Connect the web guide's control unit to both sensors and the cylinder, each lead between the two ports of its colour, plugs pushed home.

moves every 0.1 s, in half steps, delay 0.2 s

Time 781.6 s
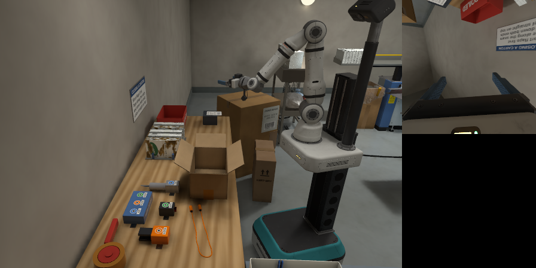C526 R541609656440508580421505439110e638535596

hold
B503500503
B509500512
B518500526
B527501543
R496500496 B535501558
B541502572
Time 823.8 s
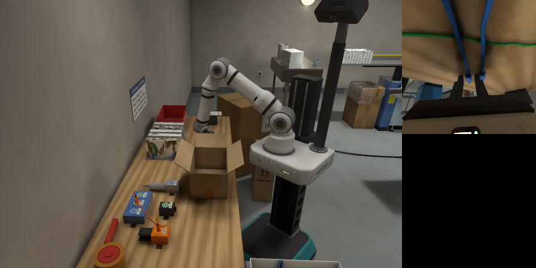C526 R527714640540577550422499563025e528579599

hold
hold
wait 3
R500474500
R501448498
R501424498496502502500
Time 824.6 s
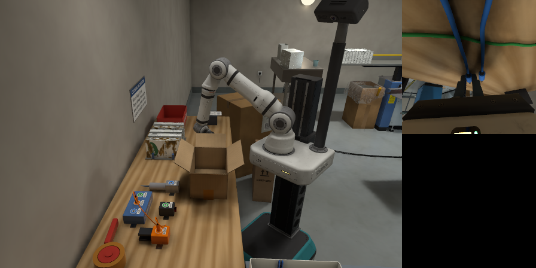C526 R527714640540577550422499563013e528579599

R501414498493504503500
R498402499491504506500
R499394497490504508500
R499388497492506509500
R499388497492506509500
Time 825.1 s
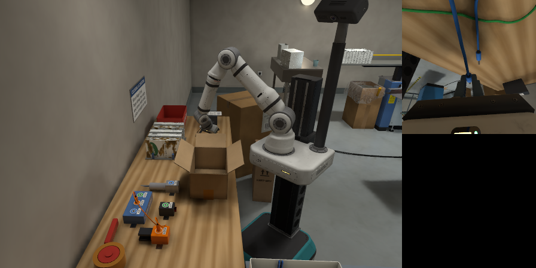C526 R526694640539580546423500564013e541563594

R499388497489504510500
R499388497489504510500
R499388497491504511500
R497390498490502512500
R498390496490502512500
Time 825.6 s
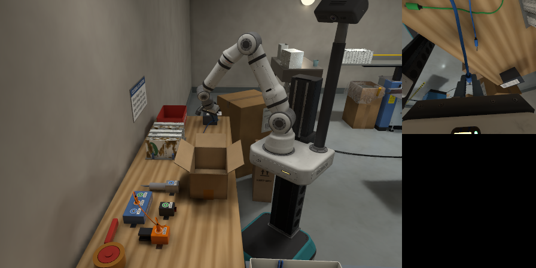C526 R526665639533587537426499568013e563546586

R498388499490502512500
R498388499490502512500
R497388498490502512500
R498388496490502512500
R497388498488502511500
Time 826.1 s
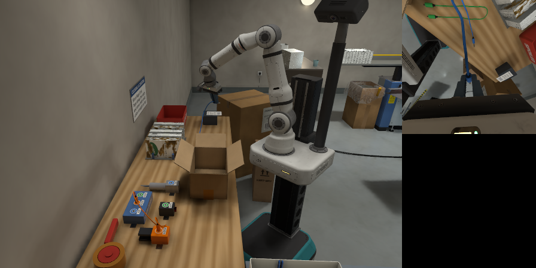C526 R525635639523593529428497569013e582538577

R497388498487502513500
R496388500489500514500
R497388498490500515500
R497388498490500515500
R497388498489500514500
